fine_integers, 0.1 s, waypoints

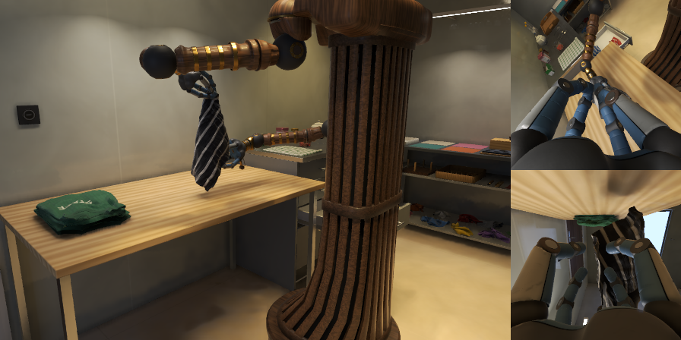R 654 112 963, 10 97 -24, -69 24 68, 59, tips 0 -39 179, 39 0 179, 0 39 179, -39 0 179. L 589 185 1295, -17 -81 -56, -98 11 14, 0, tips 0 6 181, 14 -3 176, 5 -11 183, -9 -4 181. Base. Camera -762 1294 1319, 68 -70 -22, -72 -69 0
65373,11231,96298,-7145,20048,15012,5897,0,-3921,17914,3940,-15,17871,-33,3936,17912,-3947,-5,17872,58856,18462,129491,15568,-16222,6716,0,0,557,18149,1413,-270,17561,487,-1140,18341,-893,-372,18094,0,0,0

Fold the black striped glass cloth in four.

65566,12022,96239,-7153,20071,15014,5952,0,-4001,17923,3941,-15,17899,-33,3975,17925,-3950,-5,17900,58819,18389,129528,15596,-16185,6752,0,0,-3257,15384,-2348,34,14470,1,4249,13813,3940,2,13655,64,41,-1
